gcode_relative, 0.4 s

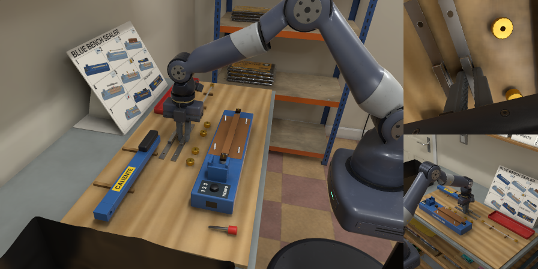R 621 6 890, 0 0 -100, -100 -1 0, 11. Base. Camera 381 759 1408, 20 -82 -54, -97 -25 2

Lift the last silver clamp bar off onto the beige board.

G91 G1 X0.7 Y0.3 Z1.4 A0.0 B0.0 C0.0 S24.3
